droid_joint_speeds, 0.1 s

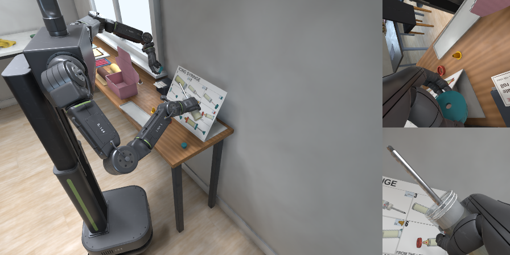R joints 22 35 -45 111 11 -35 62, 536 -42 1095, 32 56 -76, 90 7 44, 0, tips 13 30 102, 17 47 103, 4 35 98, -10 41 100, -23 55 92. L joints 80 84 -105 87 -50 57 24, 451 448 1073, 63 -7 -78, 50 80 33, 45, tips 12 -9 104, 21 -66 105, 5 -67 105, -8 -35 48, -18 -34 43. Torso joints 929. Base. Camera 283 -918 1725, 21 74 -64, 96 -27 0

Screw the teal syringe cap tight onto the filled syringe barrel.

[0.00, 0.00, 0.00, 0.00, 0.00, 0.00, 0.00, 1.00, 0.000, 0.000, 0.000, 0.000, 0.000, 0.000, 0.000, 0.000, 0.000, 0.000, 0.000, 0.000, 0.000, 0.000, 0.000, 0.13, 0.18, 0.17, 0.64, 0.14, -0.21, 1.28, 0.62, 0.000, 0.000, 0.000, 0.000, 0.000, 0.000, 0.000, 0.000, 0.000, 0.000, 0.000, 0.000, 0.000, 0.000, 0.000, 0.000, 0.000, 0.000, 0.00]
